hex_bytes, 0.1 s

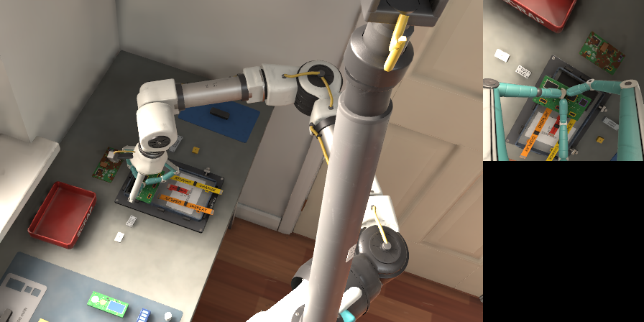R -112 1232 721, -15 99 8, 30 -3 95, 12, tips 0 -10 165, 11 7 167, -12 6 167. Camera 2037, 10 83 55, 99 -11 0

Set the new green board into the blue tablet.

81A84484C800800800FFF800800800800800800800800800
